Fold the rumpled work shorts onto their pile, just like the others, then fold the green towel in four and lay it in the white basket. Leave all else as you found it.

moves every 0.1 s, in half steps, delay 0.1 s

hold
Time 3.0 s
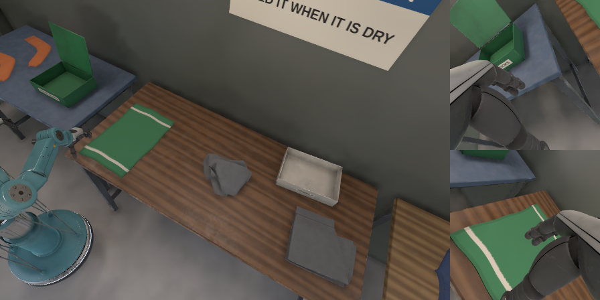C554 R355745418500600500516500599096t515488623i521606624m504606625e362680324 L272744425500600500484500401096t515512623i521394624m504394625e198703377

Le496498514
Le490496535
Le486494548
Le489494547
hold
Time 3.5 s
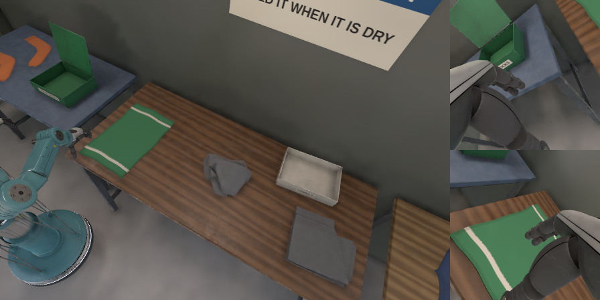C554 R355745418500600500516500599096t515488623i521606624m504606625e362680324 L271744425500600500484500401096t515512623i521394624m504394625e196702383

hold
hold
hold
hold
hold
B500494496
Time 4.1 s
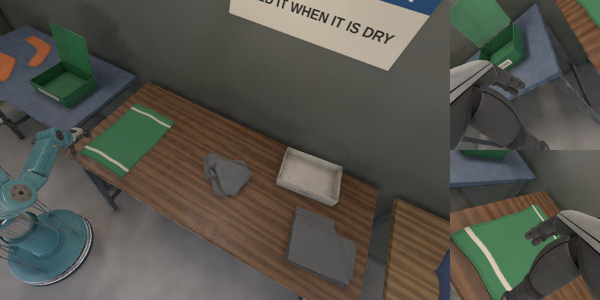C554 R355745418500600500516500599096t515488623i521606624m504606625e362680324 L271744425500600500484500401096t515512623i521394624m504394625e195702386

B500483489
B499471482
B498461476
B498452470
B498445465
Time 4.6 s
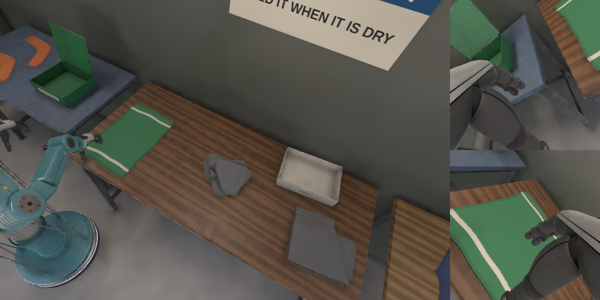C554 R376745407500600500523500597096t515488623i521606624m504606625e376680313 L293744420500600500477500403096t515512623i521394624m504394625e214702387

B497439462
B497436460
B497436459
B496438460
B496441462
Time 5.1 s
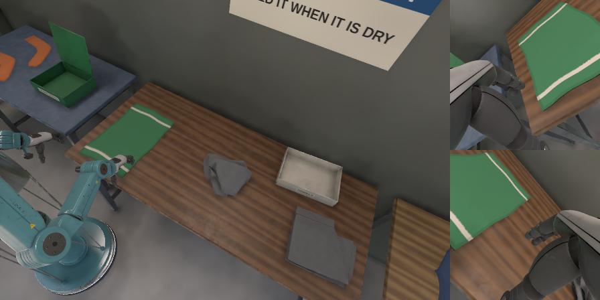C554 R413745383500600500536500593096t515488623i521606624m504606625e396680292 L332744407500600500464500407096t515512623i521394624m504394625e245702386

B497447466
B499455471
B499464477
B499474484
B500486491
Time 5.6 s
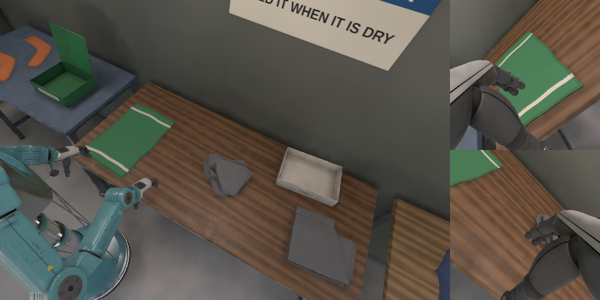C554 R441745358500600500547500588096t515488623i521606624m504606625e416680267 L363744391500600500453500412096t515512623i521394624m504394625e278702379

B500495497
B501494500
B502487501
B503478500
B504469500
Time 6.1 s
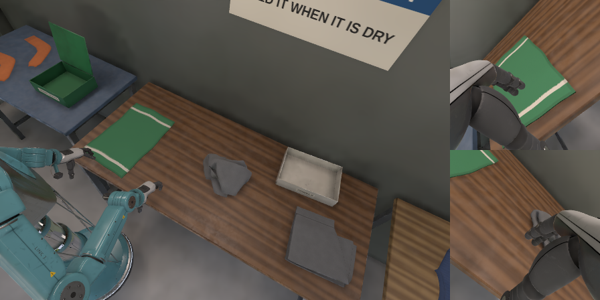C554 R444744356500600500547500588096t515488623i521606624m504606625e419680265 L367744390500600500453500412096t515512623i521394624m504394625e282702378

B506461500
B507455500
B507450500
B507445500
B508441500
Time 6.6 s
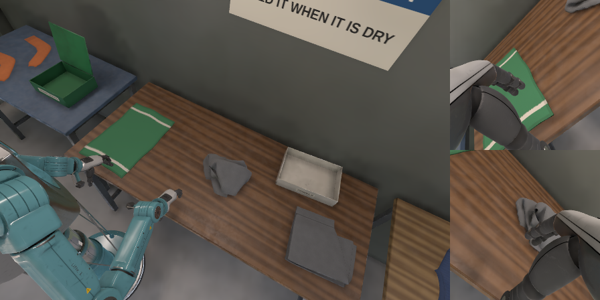C554 R467745347500600500547500588096t515488623i521606624m504606625e439680257 L390744382500600500453500412096t515512623i521394624m504394625e302702370

B509437500
B510434500
B510431500
B510430500
B510431500
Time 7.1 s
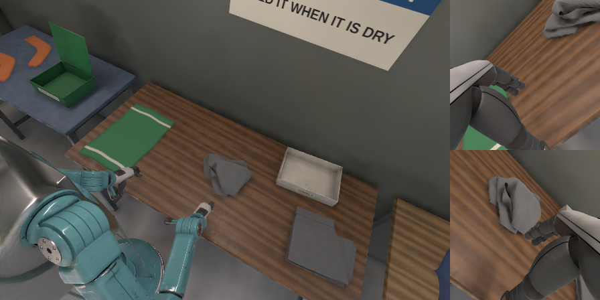C554 R501745335500600500547500588096t515488623i521606624m504606625e473680245 L424744369500600500453500412096t515512623i521394624m504394625e336702358

B510432500
B509433500
B509436500
B509439500
B508443500
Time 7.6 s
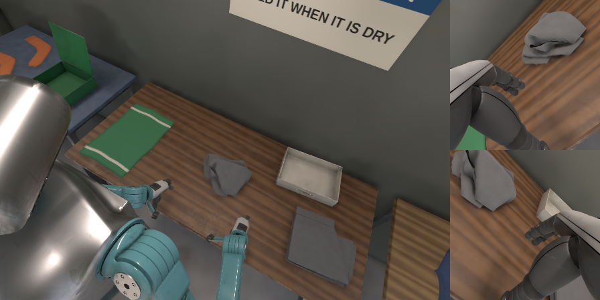C554 R537745322500600500547500588096t515488623i521606624m504606625e508680232 L460744356500600500453500412096t515512623i521394624m504394625e371702345

B507448500
B506455500
B506461500
B505468500
B504475500
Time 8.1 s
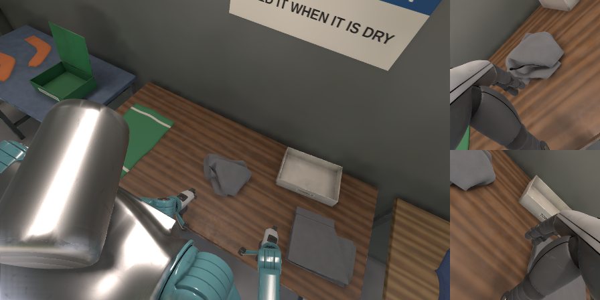C554 R561745313500600500547500588096t515488623i521606624m504606625e534680222 L484744347500600500453500412096t515512623i521394624m504394625e397702335

B502482500
B501490500
hold
hold
hold
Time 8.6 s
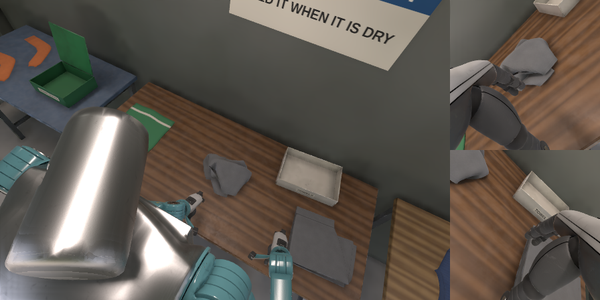C554 R567745310500600500547500588096t515488623i521606624m504606625e542680219 L490744344500600500453500412096t515512623i521394624m504394625e405702332

hold
hold
hold
hold
R515482489497514503500 L483486530497508501500
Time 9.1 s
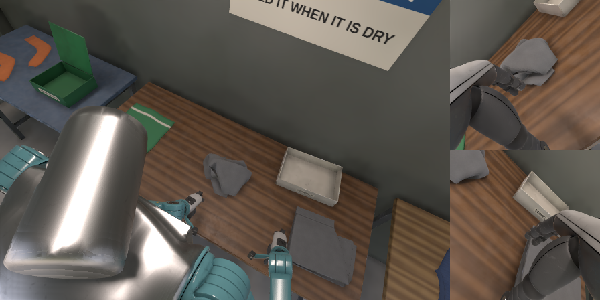C554 R567745310500600500547500588096t515488623i521606624m504606625e542680219 L490744344500600500453500412096t515512623i521394624m504394625e405702333

R533464475495528507500 L469472557497516503500
R539456471492532509500 L462466573496518505500
R539456471492532509500 L462466573496518505500
R540456472492534509500 L462466573494518504500
R539456469492534509500 L461466570494518504500e457468564
